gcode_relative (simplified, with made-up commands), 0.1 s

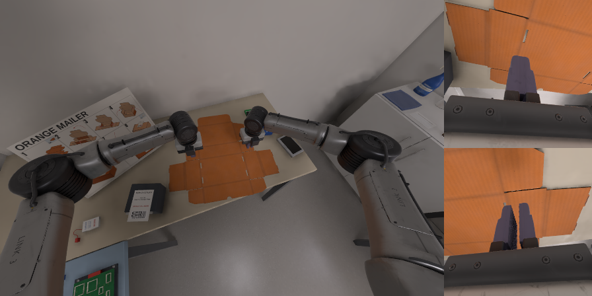R 569 -195 81, 0 0 -100, 9 -100 0, 8. L 537 65 131, 0 0 -100, 6 -100 0, 0. Base. Head -9 60. Camera 226 -10 679, 49 -8 -87, -16 -99 0

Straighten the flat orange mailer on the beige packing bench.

T1 G91 G1 X-0.1 Y-0.2 Z-4.6 A0.0 B0.0 C0.0 S0.5
T2 G91 G1 X1.9 Y4.9 Z-17.5 A-0.1 B-0.2 C0.4 S0.0
